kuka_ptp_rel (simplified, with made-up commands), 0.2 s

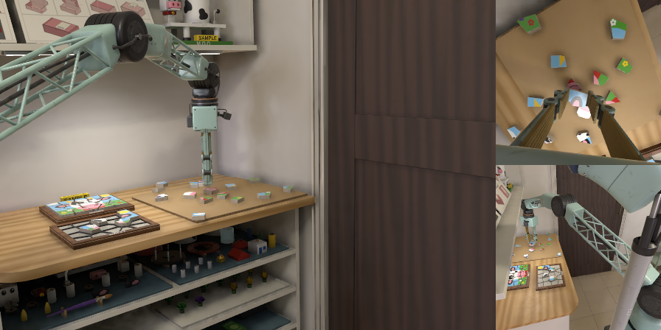R joints -29 65 43 1 72 -116, 967 520 73, 0 1 -100, -58 -81 -1, 48. Torso joints 7. Base. Camera -5 -884 425, 62 76 -18, 77 -64 -3

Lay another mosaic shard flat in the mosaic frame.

PTP_REL {A1 -0.25, A2 -4.67, A3 10.68, A4 -0.16, A5 -5.94, A6 10.33}
GRIP(38.2)
